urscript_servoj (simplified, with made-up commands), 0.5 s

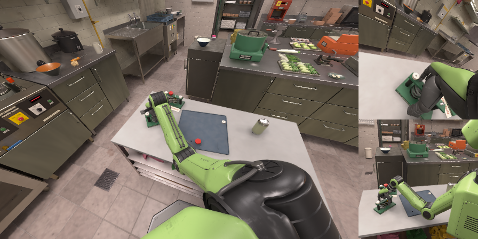R joints 33 -2 90 -87 -3, 637 -132 95, 0 0 -100, 100 7 0, 49, tips 15 3 125, 15 91 126, 6 44 74, -10 40 66. Torso joints 578. Head -28 49. Camera 119 -37 633, 58 -31 -75, -48 -88 0
servoj([0.5830, -0.0415, 1.5785, -1.5171, -0.0549])
rq_move(125)
set_thumb([0.015, 0.003, 0.125])
set_index([0.015, 0.091, 0.126])
set_middle([0.006, 0.044, 0.074])
set_ring([-0.010, 0.040, 0.066])
set_torso([0.578])
set_head([-0.4951, 0.8473])

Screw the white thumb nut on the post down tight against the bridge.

servoj([0.5594, -0.0886, 1.6124, -1.5282, -0.1220])
set_thumb([0.014, 0.003, 0.124])
